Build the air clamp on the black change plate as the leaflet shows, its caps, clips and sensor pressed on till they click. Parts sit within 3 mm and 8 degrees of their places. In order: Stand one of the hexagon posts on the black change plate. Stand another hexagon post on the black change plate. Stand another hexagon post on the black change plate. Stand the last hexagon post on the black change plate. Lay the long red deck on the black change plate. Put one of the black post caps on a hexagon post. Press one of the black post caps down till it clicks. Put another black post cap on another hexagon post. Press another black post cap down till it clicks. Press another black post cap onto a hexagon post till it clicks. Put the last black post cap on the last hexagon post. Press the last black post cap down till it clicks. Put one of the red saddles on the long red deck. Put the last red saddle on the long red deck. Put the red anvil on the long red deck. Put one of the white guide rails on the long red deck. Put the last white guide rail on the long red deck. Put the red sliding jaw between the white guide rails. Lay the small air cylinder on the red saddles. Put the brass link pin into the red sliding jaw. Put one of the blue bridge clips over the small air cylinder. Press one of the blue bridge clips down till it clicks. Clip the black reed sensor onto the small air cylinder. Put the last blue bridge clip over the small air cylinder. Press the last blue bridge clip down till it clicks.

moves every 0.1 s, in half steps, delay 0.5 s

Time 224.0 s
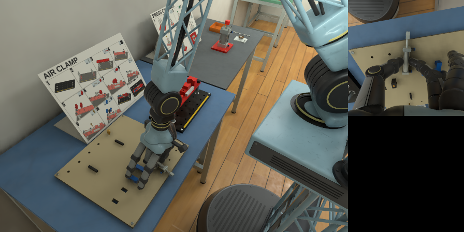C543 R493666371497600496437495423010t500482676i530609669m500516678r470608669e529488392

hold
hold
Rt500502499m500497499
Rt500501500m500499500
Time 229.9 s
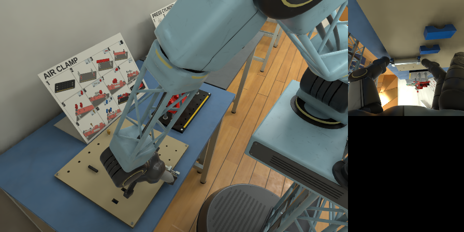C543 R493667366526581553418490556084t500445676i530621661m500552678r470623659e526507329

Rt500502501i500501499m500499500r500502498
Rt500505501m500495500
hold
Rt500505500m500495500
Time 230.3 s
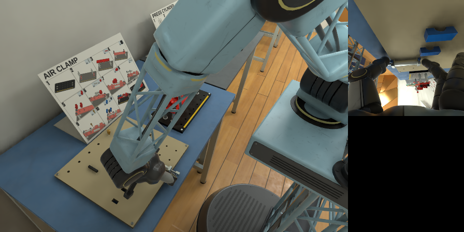C543 R493668366526581553418490556084t500445675i530624658m500553678r470623659e526507328

Rt500501500m500499500
Rt500503499i500496503m500494499r500501499
Ri500493506r500497502
Rt500504499i500493506m500493499r500495504
Rt500505500i500492506r500496503
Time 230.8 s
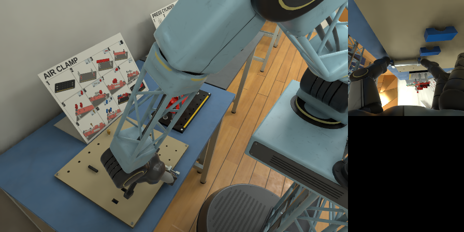C543 R493668366526581553418490556078t500448676i530625657m500550678r470622660e526507328

Ri500492506r500499501
Ri500492506
Rt500506500i500493505m500492500
R500494500t500509500i500494504m500487499r500499500
R500488500t500511499i500495503m500484498r500497502
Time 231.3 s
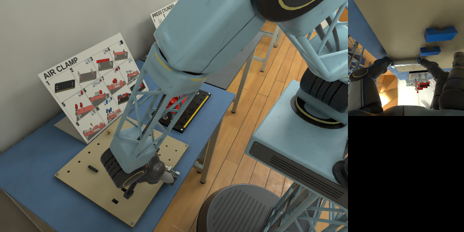C543 R493668366526581553418490556076t500448676i530617663m500548678r470614666e526507328

R502482501t500511499i500494503m500483498r500496503
R502476501i500494503r500492505
R500470500i500494503r500494504
R500466503497498500500i500493503r500497502
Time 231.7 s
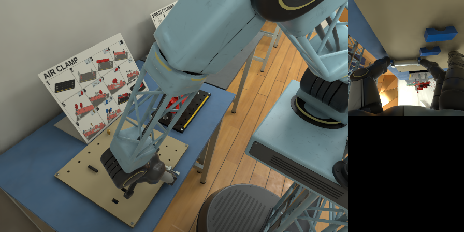C543 R492667366526581553418490556076t500449676i530608669m500548678r470614666e526507329

R504460515490490503500i500494503r500497502
R508456533482480507500
R511456548474472511500i500497501r500499500
R514462555469468512500
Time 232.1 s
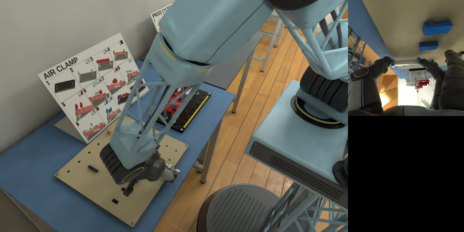C543 R493662366526581553418490556075t500450676i530602673m500548678r470606671e529503330

R514472555467468510500r500499500
R512480551471472508500r500496502e537450580
R510486550475476506500e529464572
R509488542478480503500r500495502e519472572
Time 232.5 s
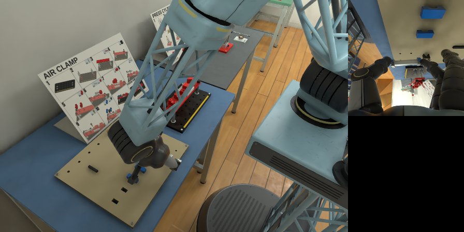C543 R494654372515588545411492545075t500450676i530596676m500548678r470604673e537490341

R505490536482484501500e511480568
R503492530484486501500r500496501e509484564
R505494526484486501500r500496502e511488566
R506492529484486501500e511488568
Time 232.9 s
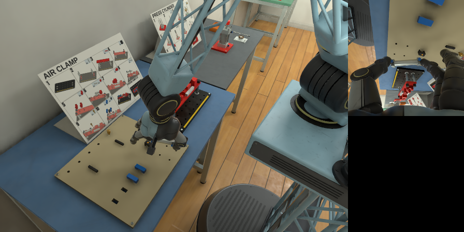C543 R496649383501597526403494525075t500450676i530594676m500548678r470601674e545478359

R506492529484486501500e511490571
R504494528486486499500e510494570
R504494528487486498500e511496568
R504492528484486498500e512498567
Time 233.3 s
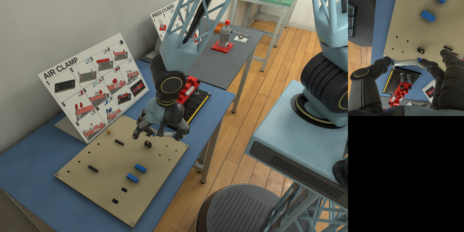C543 R497648389498599514401496514075t500450676i530594676m500548678r470596675e548474373

R504492528484488498500e512500564
R504494528484488498500e510502560
R504494531484484498500e508504559
R507492538481480496500e507506563
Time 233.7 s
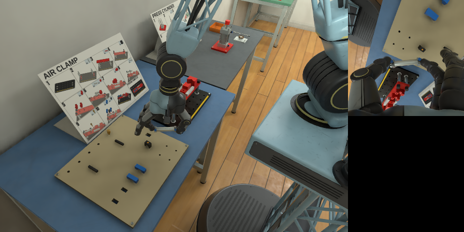C543 R498647394497600504400497505075t500450676i530594676m500548678r470594677e549473384

R506490545478478493500e505510564
R507490548475476494500e498516559
R508488556470472490500e487524563
R508486569465464484500e477538578
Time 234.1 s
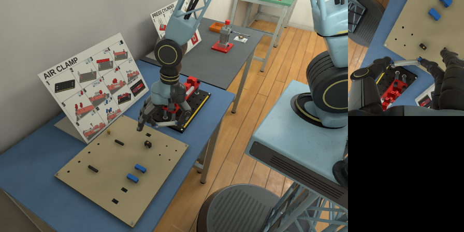C543 R498645400499600493400498494075t500450676i530594676m500548678r470594677e552473397

R507486578463460480500
R508486579462460477500
R508486576465460474500
R509488574469458472500
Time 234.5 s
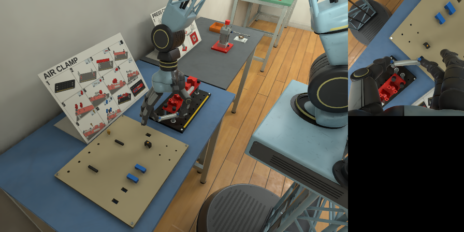C543 R500643409506597476403500477075t500450676i530594676m500548678r470594677e553475410

R507496570473460470500
R506504562477464468500
R504514551482468471500
R504520541485472476500
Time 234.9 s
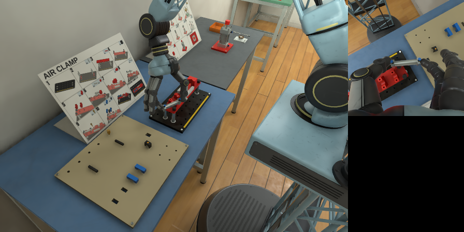C543 R502639425529585456414503449075t500450676i530594676m500548678r470594677e547485427

R505524524492482484500
R503526510499492492500
R502518501
R500508500
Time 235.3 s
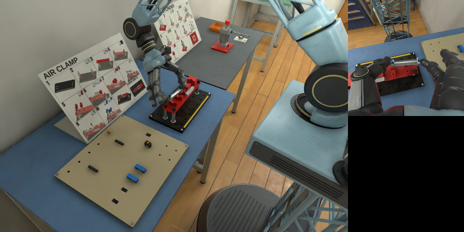C543 R504638439558567453433506426075t500450676i530594676m500548678r470594677e535502440

hold
hold
hold
R500500500
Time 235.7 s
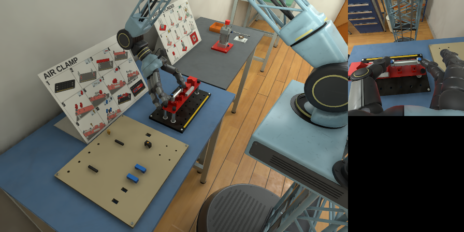C543 R505643444569558456442507419075t500450676i530594676m500548678r470594677e527514445

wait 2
R500500497503500500500
R498498493512500501500
R497500490517500500500
R498502493517500498500
R500508497510500497500
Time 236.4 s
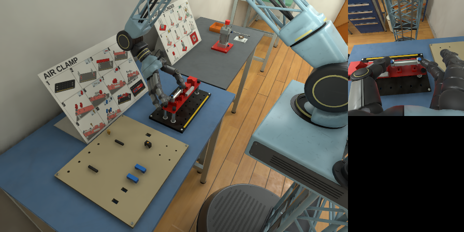C543 R505643444569558457442508419075t500450676i530594676m500548678r470594677e527514445

R502506504
R504504505497500500500
R504506505492500504500
R502508504488500506500
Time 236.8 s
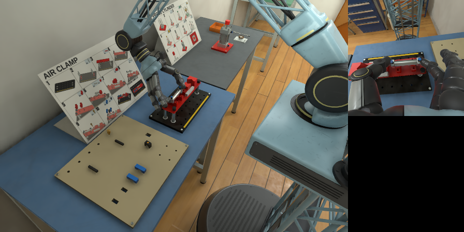C543 R505643442569562462442515420075t500450676i530594676m500548678r470594677e526512441

R502508504487500508500
R502508501490500507500
R502510501
R500508500499500502500
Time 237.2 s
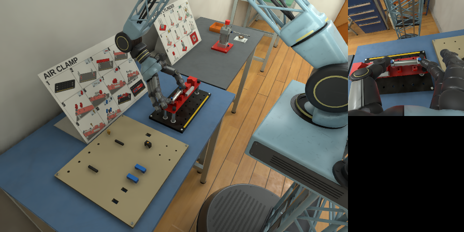C543 R505645443569562462442515420075t500450676i530594676m500548678r470594677e526513441

R500500500500500500500
hold
hold
hold
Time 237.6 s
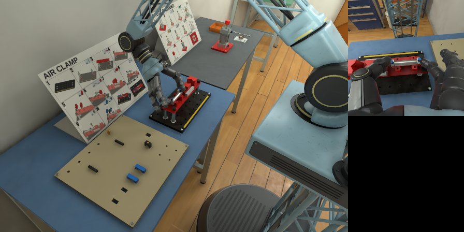C543 R505647443566562457442507419075t500450676i530594676m500548678r470594677e527514445

hold
hold
hold
Rt500509499m500486498
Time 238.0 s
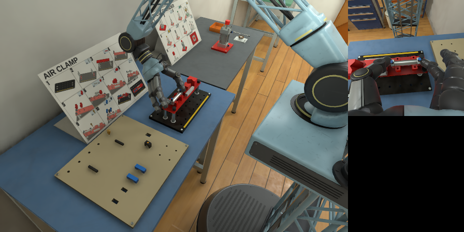C543 R505647444566562457442506419075t500450676i530594676m500548678r470594677e527514445

Rt500504500m500494500
Rt500499500m500500501
Rm500501500
Rt500499500
Rt500499500m500501499
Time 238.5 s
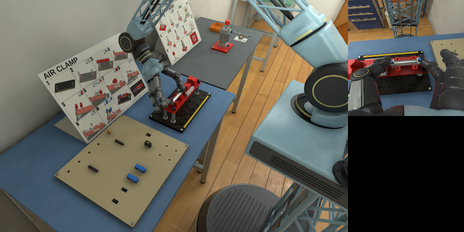C543 R505647444566562457442506419075t500450676i530594676m500548678r470594677e527514445

Rt500497501i500502499m500502500r500502499
R500496500t500496501m500502500
R500492500
R500478500t500494500i500512494m500503500r500512494
R500460500t500485499i500529482m500499500r500529481
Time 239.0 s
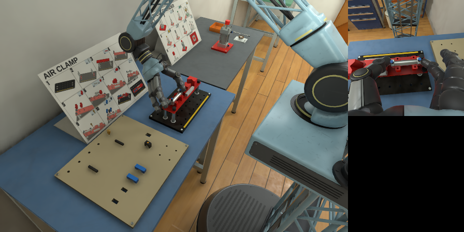C543 R505647444566562457442506419078t500448676i530594676m500550678r470594677e527514445

R490450493502498504500t500489499m500495500
R475450484504498511500t500496499m500491500
R456468472510498517500t500504499m500489500
R442490464513498520500t500509500m500488500
